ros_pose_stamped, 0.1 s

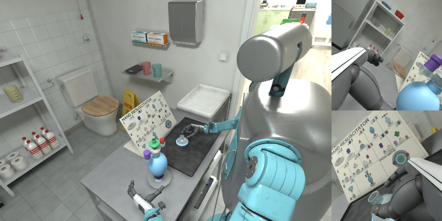R 425 -360 61, 53 83 -18, 84 -54 0, 28, tips 15 17 124, 15 76 125, 6 43 74. L 458 144 179, 18 -97 -18, -98 -18 0, 96, tips 15 25 115, 21 -118 116, 4 -120 117. Base. Camera 147 556 936, 34 -75 -57, -93 -37 -7
right_pose: {position: {x: 0.4255, y: -0.3595, z: 0.0610}, orientation: {x: -0.673, y: -0.369, z: -0.564, w: 0.306}}
right_gripper: {position: 0.0277}
right_thumb: {thumb_x: 0.0152, thumb_y: 0.0171, thumb_z: 0.1241}
right_index: {index_x: 0.0148, index_y: 0.0761, index_z: 0.1251}
right_middle: {middle_x: 0.0061, middle_y: 0.0434, middle_z: 0.0744}
left_pose: {position: {x: 0.4580, y: 0.1438, z: 0.1785}, orientation: {x: 0.589, y: -0.491, z: 0.493, w: 0.411}}
left_gripper: {position: 0.0960}
left_thumb: {thumb_x: 0.0154, thumb_y: 0.0253, thumb_z: 0.1153}
left_index: {index_x: 0.0209, index_y: -0.1182, index_z: 0.1164}
left_middle: {middle_x: 0.0042, middle_y: -0.1197, middle_z: 0.1174}
base: {forward: 0.0000, left: 0.0000, turn_left: 0.000}

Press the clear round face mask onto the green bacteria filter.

right_pose: {position: {x: 0.4346, y: -0.3462, z: 0.0540}, orientation: {x: -0.673, y: -0.369, z: -0.563, w: 0.306}}
right_gripper: {position: 0.0197}
right_thumb: {thumb_x: 0.0152, thumb_y: 0.0241, thumb_z: 0.1241}
right_index: {index_x: 0.0158, index_y: 0.0701, index_z: 0.1251}
right_middle: {middle_x: 0.0061, middle_y: 0.0434, middle_z: 0.0724}
left_thumb: {thumb_x: 0.0154, thumb_y: 0.0251, thumb_z: 0.1158}
left_index: {index_x: 0.0208, index_y: -0.1183, index_z: 0.1164}
left_middle: {middle_x: 0.0042, middle_y: -0.1197, middle_z: 0.1173}
base: {forward: -0.0001, left: 0.0000, turn_left: 0.000}
